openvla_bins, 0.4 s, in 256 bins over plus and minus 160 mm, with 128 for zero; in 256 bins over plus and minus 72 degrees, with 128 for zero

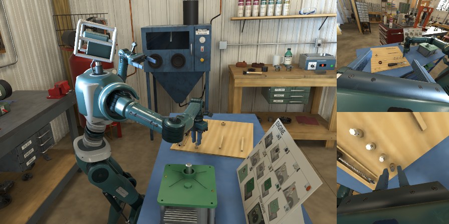R 147 153 1307, 4 92 38, 68 25 -69, 24. L -126 -299 1554, 79 41 -46, -61 42 -67, 110. Base. Camera 682, -4 -93 -37

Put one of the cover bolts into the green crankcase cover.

128 132 129 128 128 128 57 128 128 128 128 128 128 255 128 128 128
